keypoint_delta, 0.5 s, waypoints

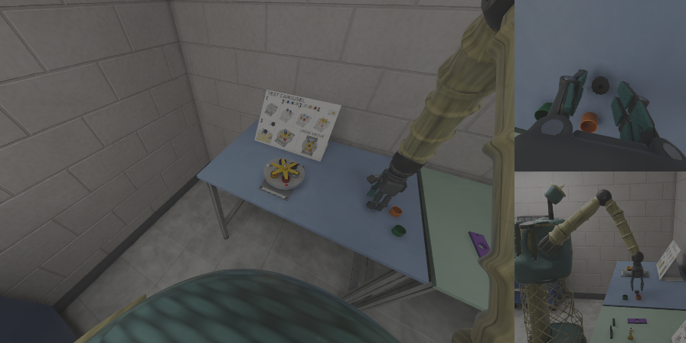R 496 617 435, -1 100 0, 38 0 93, 54. Camera 1465, 0 71 70, 100 0 0

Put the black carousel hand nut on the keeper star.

R500528500502501501502500501
